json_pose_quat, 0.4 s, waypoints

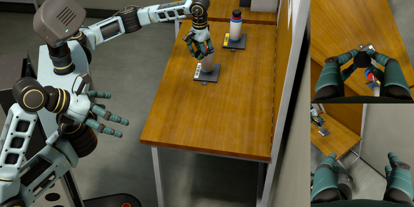R 182 -283 447, 77 15 -62, 27 -96 11, 112, tips 19 -66 131, 19 66 131, -19 66 131, -19 -66 131. L 563 271 177, 0 0 -100, -51 86 0, 17, tips 19 16 130, 19 -17 130, -19 -17 130, -19 17 130. Base. Camera 220 -1033 1156, 8 73 -68, 98 -17 -7
{"right": {"position": [0.182, -0.283, 0.447], "rotation": [0.011, -0.887, -0.146, -0.438], "gripper": 0.112, "thumb": [0.019, -0.066, 0.131], "index": [0.019, 0.066, 0.131], "middle": [-0.019, 0.066, 0.131], "ring": [-0.019, -0.066, 0.131]}, "left": {"position": [0.563, 0.271, 0.177], "rotation": [0.001, -0.264, 0.965, 0.000], "gripper": 0.017, "thumb": [0.019, 0.016, 0.130], "index": [0.019, -0.017, 0.130], "middle": [-0.019, -0.017, 0.130], "ring": [-0.019, 0.017, 0.130]}, "base": [0.000, 0.000, 0.000]}

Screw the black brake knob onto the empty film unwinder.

{"left": {"position": [0.562, 0.308, 0.197], "rotation": [0.000, -0.405, 0.914, 0.000], "gripper": 0.002, "thumb": [0.019, 0.007, 0.126], "index": [0.019, 0.000, 0.124], "middle": [-0.019, -0.001, 0.124], "ring": [-0.019, 0.001, 0.124]}}
